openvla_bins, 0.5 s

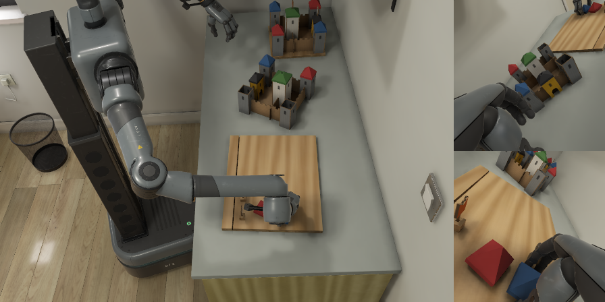R 180 203 1370, 8 63 77, 42 -72 55, 48, tips 17 14 124, 26 79 125, 6 79 125, -13 40 67. L -19 -469 1740, 9 63 77, -85 -35 38, 45, tips 17 -16 123, 26 -78 124, 6 -78 124, -15 -78 121. Base. Camera 1232, -8 -63 -77

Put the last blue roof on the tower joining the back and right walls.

128 128 128 128 128 128 81 129 136 127 128 126 128 128 125 127 128 128 126 128 128 128 128 128 128 121 128 128 128 128 128 128 128 128 128 128 128 128 128 128 128
